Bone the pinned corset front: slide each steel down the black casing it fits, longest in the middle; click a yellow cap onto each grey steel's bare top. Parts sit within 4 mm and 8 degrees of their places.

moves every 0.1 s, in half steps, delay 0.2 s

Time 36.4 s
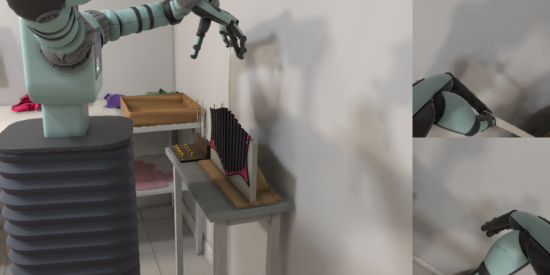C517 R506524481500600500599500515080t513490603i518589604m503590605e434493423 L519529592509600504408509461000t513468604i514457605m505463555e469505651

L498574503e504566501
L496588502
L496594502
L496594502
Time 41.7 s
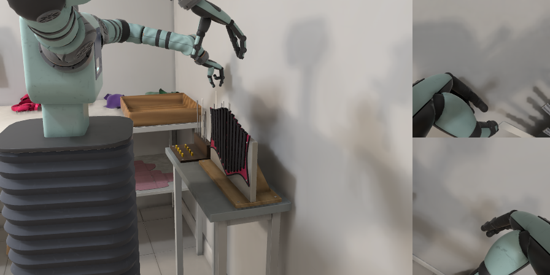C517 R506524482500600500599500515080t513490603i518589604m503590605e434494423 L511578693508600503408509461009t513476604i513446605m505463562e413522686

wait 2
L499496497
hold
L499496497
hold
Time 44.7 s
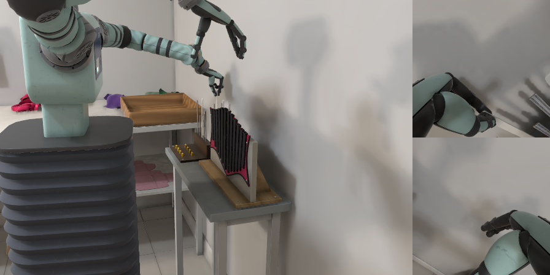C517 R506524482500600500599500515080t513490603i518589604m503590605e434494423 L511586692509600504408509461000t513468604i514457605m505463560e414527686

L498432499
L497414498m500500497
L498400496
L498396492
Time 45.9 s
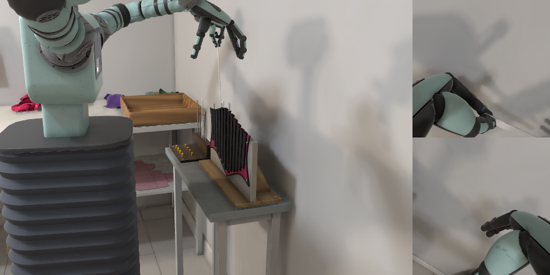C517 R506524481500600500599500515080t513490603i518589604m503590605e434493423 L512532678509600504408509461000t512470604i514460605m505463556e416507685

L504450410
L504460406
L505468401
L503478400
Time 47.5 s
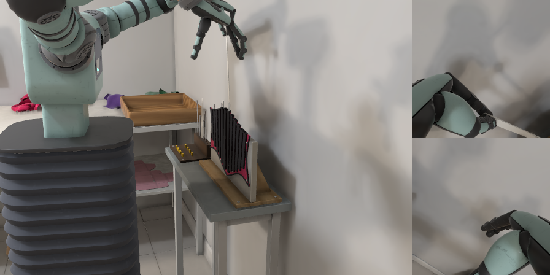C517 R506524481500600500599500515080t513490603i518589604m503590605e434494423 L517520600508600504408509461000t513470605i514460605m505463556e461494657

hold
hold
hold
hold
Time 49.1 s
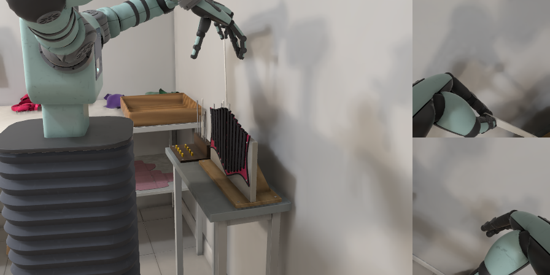C517 R506524481500600500599500515080t513490603i518589604m503590605e434494423 L514522599509600504408509461000t513470604i514459605m505463556e461494657

L499514502
L498518503
L496516502
L496510502
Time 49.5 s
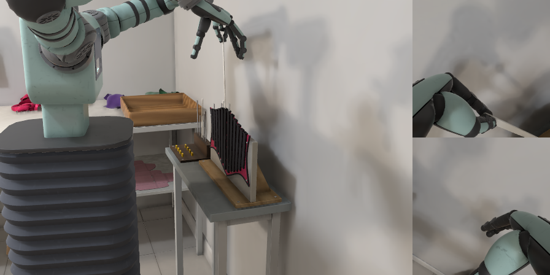C517 R506524481500600500599500515080t513490603i518589604m503590605e434494423 L514525599508600504408509461000t513470604i514459605m505463556e461495657

L497504501
hold
hold
hold
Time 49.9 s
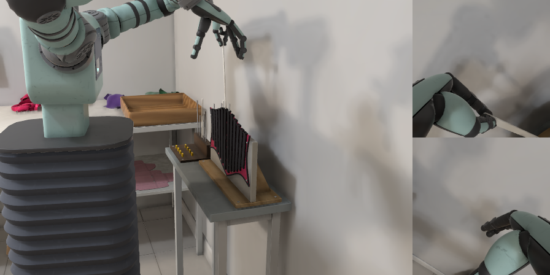C517 R506524481500600500599500515080t513490603i518589604m503590605e434494423 L514528599508600504408509461000t513470604i514459605m505463556e461497658

L502508504
L507520507
L510536507e509540504
L508554506e511548502
L504574505
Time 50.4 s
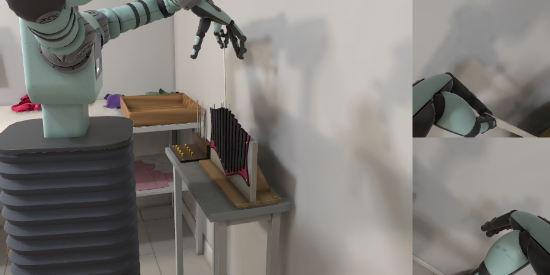C517 R506524481500600500599500515080t513490603i518589604m503590605e434493423 L515531600508600504408509461000t513470604i514459605m505463556e462501658

L499588502
L497592501
L496596502
L496596502
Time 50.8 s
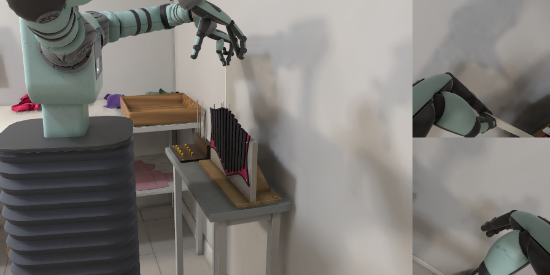C517 R506524481500600500599500515080t513490603i518589604m503590605e434494423 L517549600508600504408509461000t513469604i514459605m505463556e464513659

L496592502e497572498
L497576501
L499560502
L501540503
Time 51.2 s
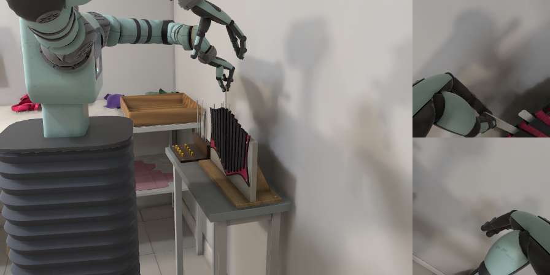C517 R506524481500600500599500515080t513490603i518589604m503590605e434494423 L517570600508600504408509461000t513469604i514459605m505463556e463527659

L501522503
L499510502
L499502502
hold
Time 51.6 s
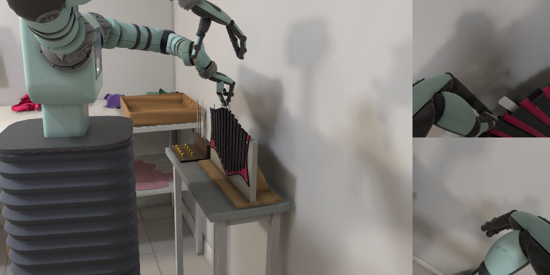C517 R506524481500600500599500515080t513490603i518589604m503590605e434494423 L517578600508600504408509461000t513469604i514459605m505463556e462532659

hold
Lt500496499i500501500
Lt500499500i500499500
Lt500501500
Lt500502500i500499501
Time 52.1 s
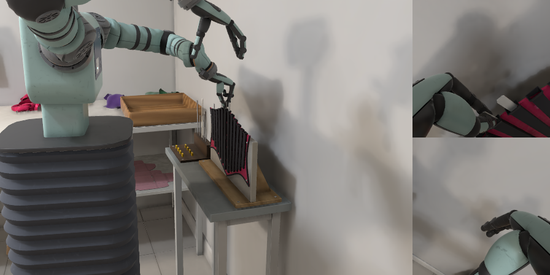C517 R506524481500600500599500515080t513490603i518589604m503590605e434493423 L517578600508600504408509461000t513470604i514458605m505463556e462532659

Lt500502500i499498501
Lt500503500i499497501
Lt500509499i498489500m500500502
Lt500508500i498488500m500500504
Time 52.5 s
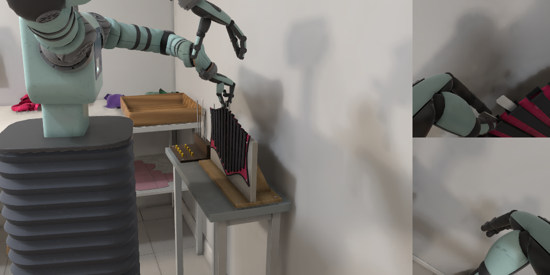C517 R506524481500600500599500515080t513490603i518589604m503590605e434493423 L517578601508600504408509461000t513472605i514456606m505463556e462532659

Lt500505500i499491499m500500505
Lt500499500m500500502
Lt500497500i500499500m500500502
Lt500497500
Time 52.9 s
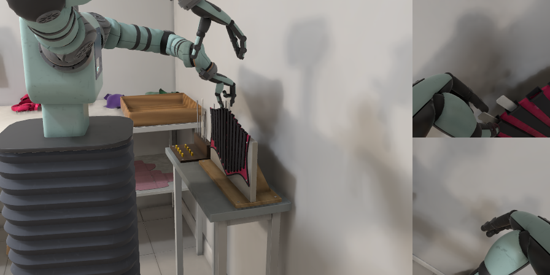C517 R506524481500600500599500515080t513490603i518589604m503590605e434494423 L517578600508600504408509461012t512479604i513446605m505463561e462532659

L497490501
L497478501m500500501
L498466503
L497452508
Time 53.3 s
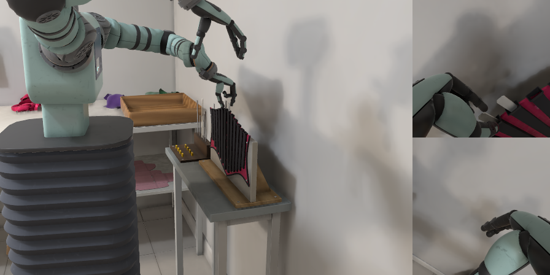C517 R506524481500600500599500515080t513490603i518589604m503590605e434494423 L517577600509600504408509461009t513476604i513445606m505464562e463531659

L499450523
L498462545
L498476569
L498490591
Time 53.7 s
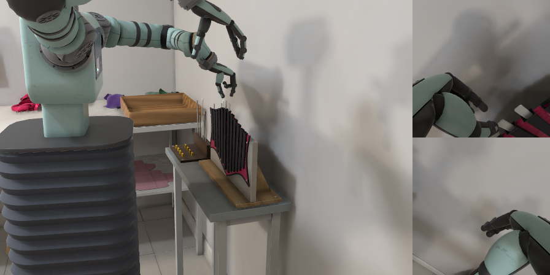C517 R506524481500600500599500515080t513490603i518589604m503590605e434494423 L517569603509600504408509461009t513476604i513445606m505464562e462526661

L497498603
L498500605
L499502604
L498506601
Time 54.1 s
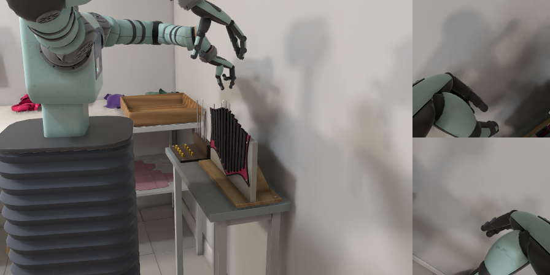C517 R506524481500600500599500515080t513490603i518589604m503590605e434494423 L517566624508600503408509461009t513476604i513445606m505464562e445523675

L498508601
L498512601
L498518601
L498526598
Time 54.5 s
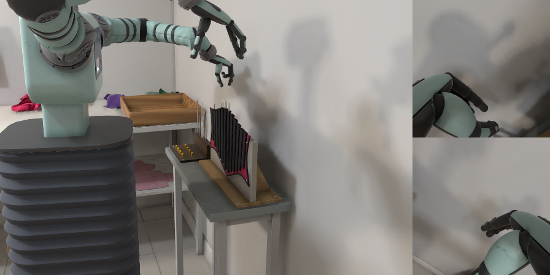C517 R506524481500600500599500515080t513490603i518589604m503590605e434494423 L518568646508600503408509462009t513476604i513445606m505464562e431520682

L499536587
L498546569
L498544545
L498534520
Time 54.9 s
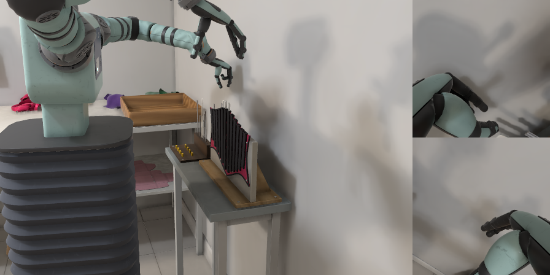C517 R506524481500600500599500515080t513490603i518589604m503590605e434493423 L518576667508600503408509462009t513476604i513445606m505464562e424521684

L498520503
L497506501
L498498499
hold
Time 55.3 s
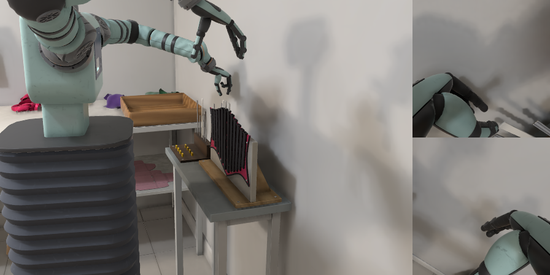C517 R506524481500600500599500515080t513490603i518589604m503590605e434493423 L518583671508600504408509462009t513476604i513445606m505464562e424523684

hold
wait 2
L499496497
hold
hold
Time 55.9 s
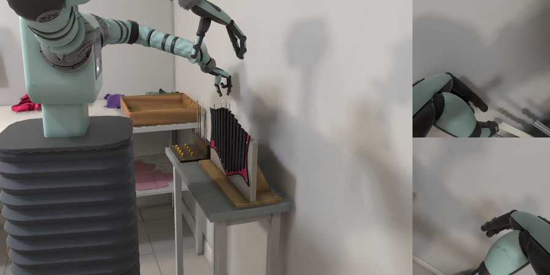C517 R506524481500600500599500515080t513490603i518589604m503590605e434493423 L518583671508600504408509461009t513476604i513445606m505464562e424524684

hold
L497508501
L497518501
L498526499
L498532499
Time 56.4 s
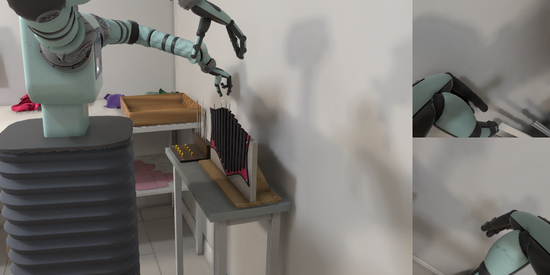C517 R506524481500600500599500515080t513490603i518589604m503590605e434493423 L518584671508600504408509461009t513476604i513445606m505464562e424525684

L497530501
L497522498
L497512498
hold
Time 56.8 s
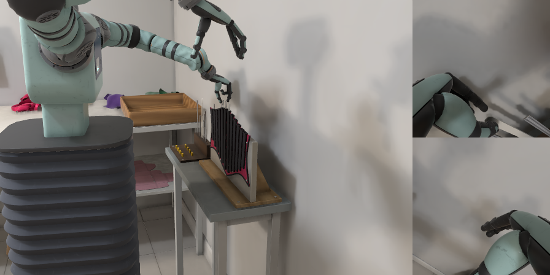C517 R506524481500600500599500515080t513490603i518589604m503590605e434493423 L518591671508600504408509461009t513476604i513445606m505464562e425528684

hold
Lt500497500i500504500
Lt500495500i500506500
Li501506500
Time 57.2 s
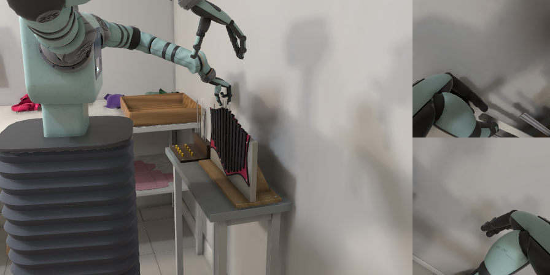C517 R506524481500600500599500515080t513490603i518589604m503590605e434493423 L518593671508600504408509461009t513476604i513445606m505464562e425529683

Lt500495500i501507500
Lt500495500i501506500
Li501507499
Lt500495500
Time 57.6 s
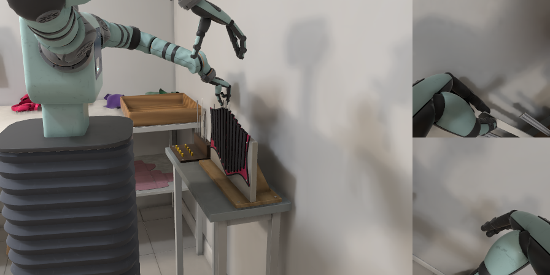C517 R506524481500600500599500515080t513490603i518589604m503590605e434493423 L518592671508600504408509461000t513470605i514453606m505464562e425529683

Lt500495500
L498494499t500496499i500505499
L498486499t501495498i501507498m500500497
L498472499
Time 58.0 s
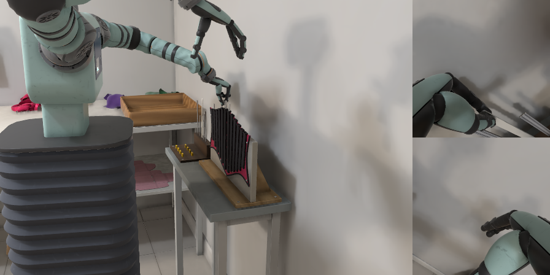C517 R506524481500600500599500515080t513490603i518589604m503590605e434493423 L518592671508600504408509461000t513467605i514456606m505464562e425529683

L498446499t501492497i501508497e501466503
L498422499t501492498i501507498m500500497
L497406501
L497394498
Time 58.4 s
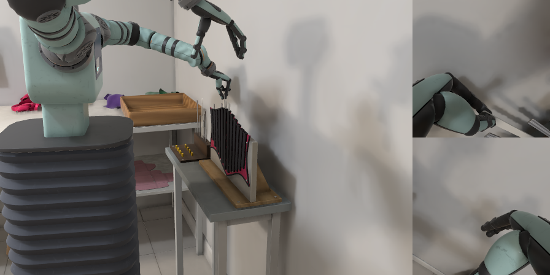C517 R506524482500600500599500515080t513490603i518589604m503590605e434493423 L518582671509600504408509461000t513468605i514457605m505463559e424522684

L497390493i501506498m500500498
L498388489
L499390480
L500394471
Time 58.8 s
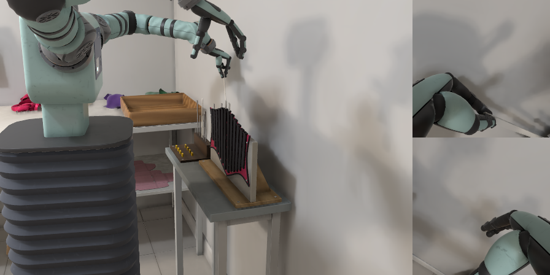C517 R506524481500600500599500515080t513490603i518589604m503590605e434493423 L518558670509600504408510461000t513468605i514458605m505463556e422512684

L502398462
L501402452
L502408438
L501416428
